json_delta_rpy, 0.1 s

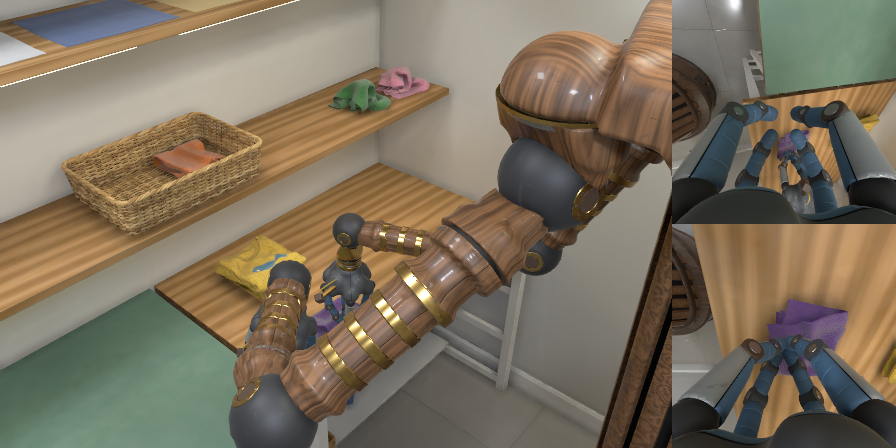R 666 8 69, 7 0 -100, 76 -65 5, 0, tips 0 -9 180, 12 1 182, 0 10 181, -13 0 182. L 602 284 189, 32 -12 -94, 68 72 15, 34, tips 0 27 179, 26 0 179, 0 -27 179, -26 0 179. Base. Camera -210 918 1196, 59 -59 -55, -72 -69 -3

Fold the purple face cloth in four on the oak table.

{"right": {"middle": {"middle_x": 0.0, "middle_y": -1.0, "middle_z": -0.5}}, "left": {"grip": 0.18}}
